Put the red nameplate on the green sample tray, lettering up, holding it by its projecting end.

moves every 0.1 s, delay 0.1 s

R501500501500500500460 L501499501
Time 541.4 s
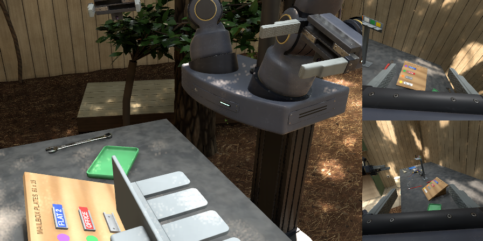C524 R460529484515507401402509485110e491463567 L542532388406507466466468588110e593457440

R501501497500500500460
R501503490500500500460
R503506481501500501500 L500500500
R504509473502500503460
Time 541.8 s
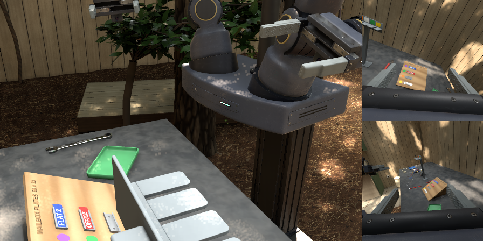C524 R460530481515507401401509485095e490463567 L542532388406507466466468588110e592457440

R504513465505499505460
R504517458508499507460
R505518454510500509460
R506519451511500510467
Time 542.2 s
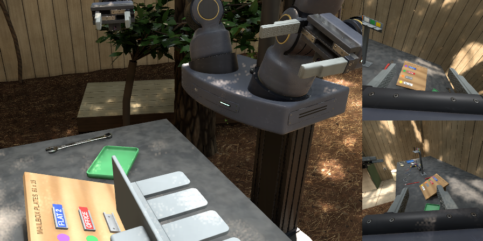C524 R462536465516517403401503485052e483465563 L542532388406507466466468588110e592457440

R505520450511499511500
R504521450511499511500
R504521451511499510500
R504520451511499510500
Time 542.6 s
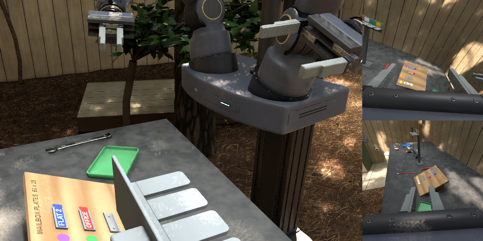C524 R464545443513534407402490482026e474468551 L542532388406507466466468588110e592457440

R504520452511500511500
R503520452511500511500
R503521453511499511500
R503521452511499511500
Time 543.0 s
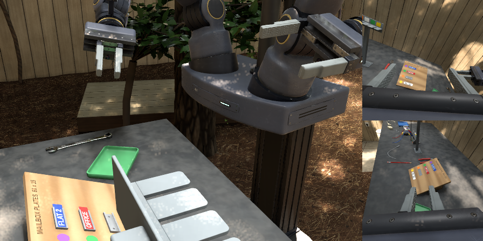C524 R465555422509551414405479478026e469473534 L542532388406507466466468588110e592457440

R502522452511500510500
R501522452511500510500
R501522453511499511500
R500522453510499511500
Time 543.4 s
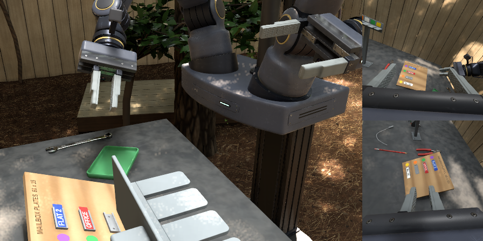C524 R466565401501565424409469472026e479475507 L542532387406507466466468588110e592457440

R499523454510500511500
R498524456511500511500
R499524458509499510500
R498525461507499508500
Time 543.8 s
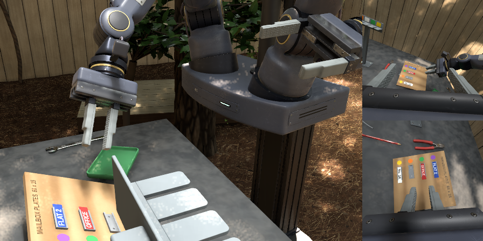C524 R466576381492575435415461465026e503487480 L542532387406507466466468588110e592457440

R496523470504500505500
R496520478
R496515487500501501500
R497510494
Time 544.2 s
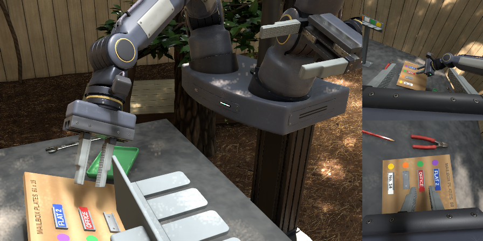C524 R465585369488578439418458462026e509507467 L542532387406507466466468588110e592457440

R498505498
R499502500500500500500
hold
hold
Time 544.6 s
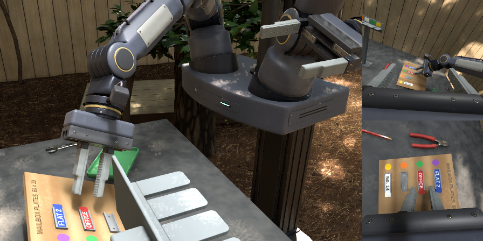C524 R464588367487578439418458462026e508511466 L542532387406507466466468588110e592457440

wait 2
R500498502
R500498503
hold
R500498502
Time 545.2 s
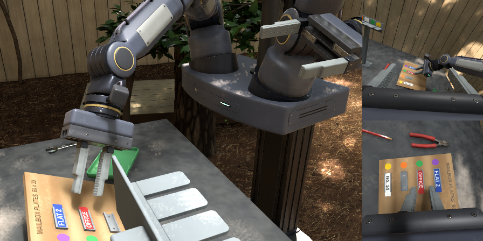C524 R464588368487578439418458463026e508511466 L542532387406507466466468588110e592457440

hold
hold
R500505499
R500510497
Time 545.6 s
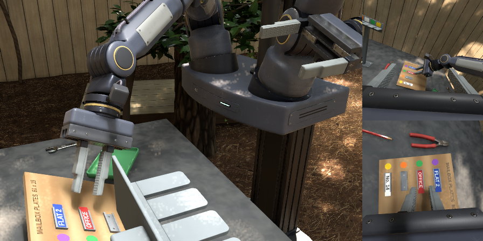C524 R464587368487578439418458463026e508510466 L542532387406507466466468588110e592457440

R499513497500499500500
R498511498
R498507499
R499504500
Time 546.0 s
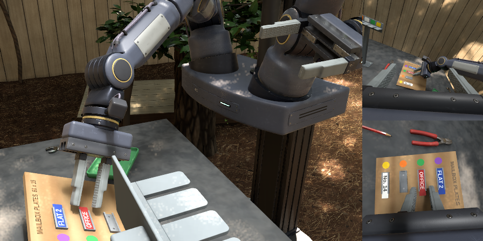C524 R464593366488579439418458462026e507515465 L542532387406507466466468588110e592457440

R499501501
hold
hold
R500499502500500500482
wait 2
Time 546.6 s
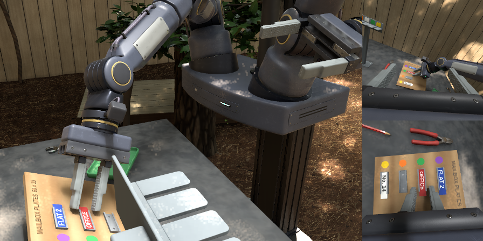C524 R463594366488578439418458462026e506517464 L542532387406507466466468588110e592457440

hold
hold
hold
R499499504
R496499510
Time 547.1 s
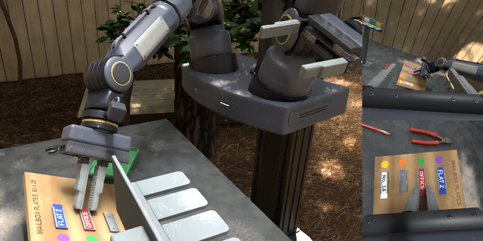C524 R463594366488579439418458462014e506517464 L542532387406507466466468588110e592457440

R494499516
R492499519
R492499520
R492499521
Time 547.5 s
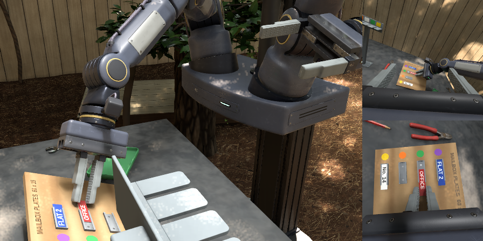C524 R461594371488578439418458462014e504511466 L542532387406507466466468588110e592457440

R493496519
R494489518
R496484515500500500500
R498483510
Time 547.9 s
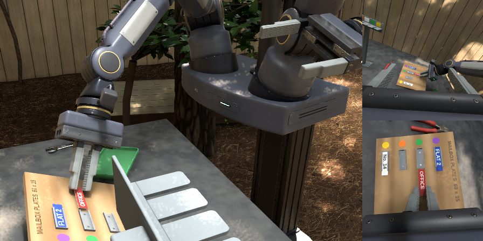C524 R458592379488578439418458462014e501503470 L542532387406507466466468588110e592457440

R500488505
hold
hold
hold
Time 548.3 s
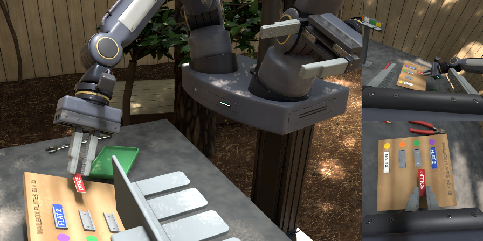C524 R457587381488578439418458462014e501499473 L542532387406507466466468588110e592457440

hold
R502498508
R503497517500501498500
R504497528501504495500e501482511
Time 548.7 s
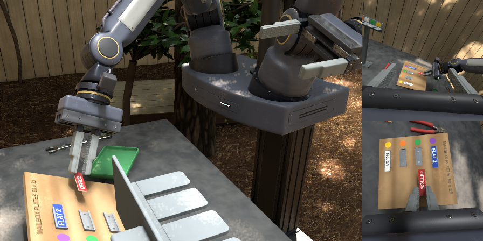C524 R458587383488578439418458462014e501498473 L542532387406507466466468588110e592457440

R504499537503507492500e501479513
R507501546504509490500
R508502553504511487500
R509505558505512486500
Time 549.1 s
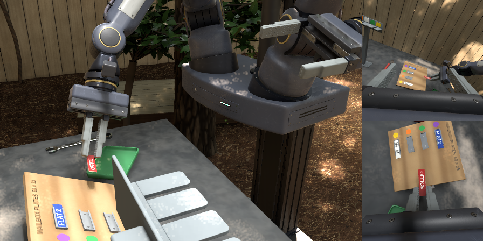C524 R460587400491582443409470470014e500488480 L542532387406507466466468588110e592457440

R508509559505512486500
R509516555505512486500
R508523550505512486500
R506528535504509489500
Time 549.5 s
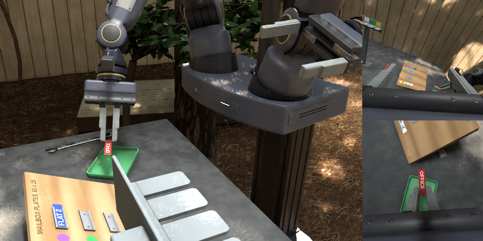C524 R463592423499586450401491486014e494479490 L542532388406507466466468588110e592457440

R503530520502505493500
R502526510501502497500
R501518504
R501511501
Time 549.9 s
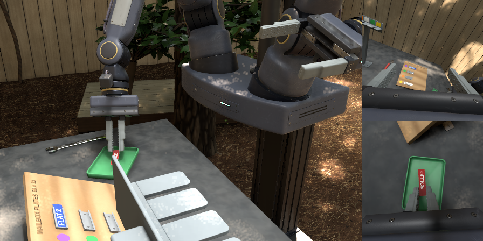C524 R465604431504588452400500493014e484484492 L542532387406507466466468588110e592457440

R500508501
hold
hold
hold
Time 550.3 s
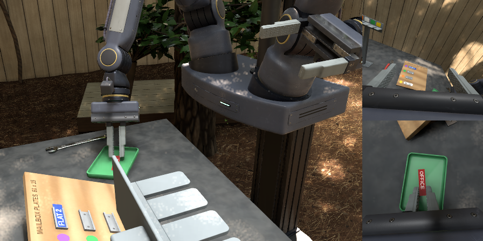C524 R465607431503588452400500493014e480486492 L542532387406507466466468588110e592457440

R500499501500500500512
hold
hold
hold
R501499501
